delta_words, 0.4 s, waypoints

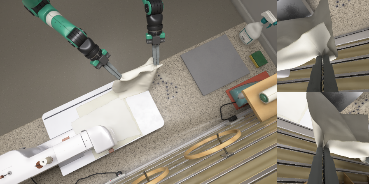R -95 871 263, 60 67 -44, 59 0 81, 2. L 81 883 333, 8 68 -73, 99 0 11, 2. Base. Camera 1944, 0 98 21, 100 0 0

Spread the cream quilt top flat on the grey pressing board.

R right 0 open 1 L right 0 open 2 B499617501
